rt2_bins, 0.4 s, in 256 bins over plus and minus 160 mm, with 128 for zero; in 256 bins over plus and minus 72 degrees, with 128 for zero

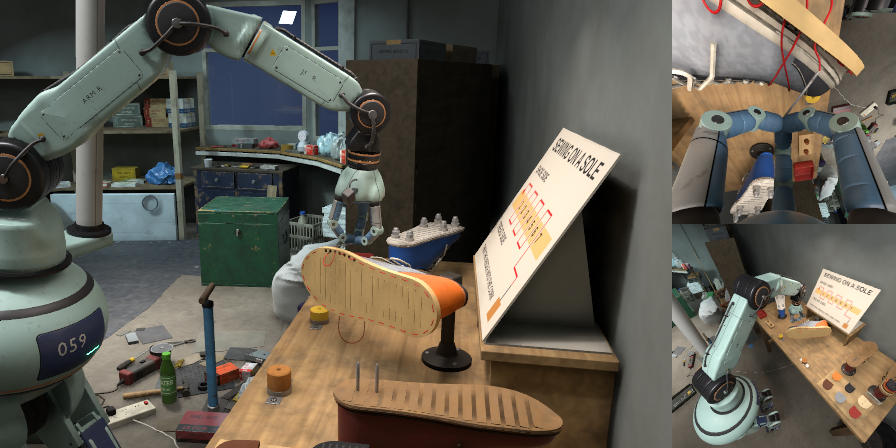R 474 307 201, -11 4 -99, -92 38 12, 0, tips 0 -10 133, 5 3 134, -5 2 135. Base. Camera 875 -725 505, -38 89 -23, 92 39 0

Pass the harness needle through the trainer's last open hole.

0 122 113 129 127 128 128 255 128 124 130 132 130 132 124 130 132 128 128 128
